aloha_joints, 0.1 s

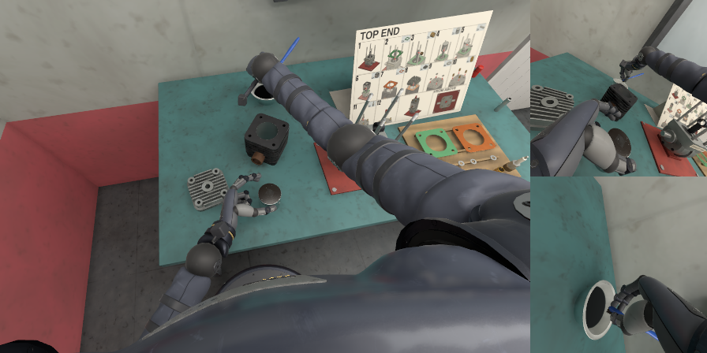R joints 46 6 -32 47 -4 -46 -6, 753 -206 77, 24 -50 -83, 90 43 0, 6, tips 14 37 124, 24 58 125, 6 59 125, -10 43 56, -22 42 51. L joints -18 12 -38 106 9 -11 67, 359 -84 86, 16 -93 -33, -98 -17 0, 79, tips 15 0 125, 23 -94 126, 6 -94 126, -10 -40 66, -21 -39 60. Torso joints 724. Base. Head -16 63. Camera 111 -17 687, 43 -12 -89, -27 -96 0
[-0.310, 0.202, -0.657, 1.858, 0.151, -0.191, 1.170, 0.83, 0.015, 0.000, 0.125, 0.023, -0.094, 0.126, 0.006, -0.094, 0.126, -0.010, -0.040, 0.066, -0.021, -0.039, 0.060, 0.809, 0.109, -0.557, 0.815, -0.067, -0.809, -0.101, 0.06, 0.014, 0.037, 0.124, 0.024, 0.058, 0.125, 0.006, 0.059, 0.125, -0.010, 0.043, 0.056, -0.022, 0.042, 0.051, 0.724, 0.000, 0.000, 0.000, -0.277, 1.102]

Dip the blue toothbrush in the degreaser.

[-0.310, 0.202, -0.658, 1.858, 0.151, -0.191, 1.170, 0.82, 0.015, 0.000, 0.125, 0.023, -0.094, 0.126, 0.006, -0.094, 0.126, -0.010, -0.040, 0.066, -0.021, -0.039, 0.059, 0.817, 0.100, -0.558, 0.774, -0.072, -0.780, -0.095, 0.00, 0.016, 0.056, 0.117, 0.022, 0.048, 0.121, 0.006, 0.050, 0.121, -0.011, 0.043, 0.055, -0.022, 0.042, 0.051, 0.724, 0.000, 0.000, 0.000, -0.278, 1.102]
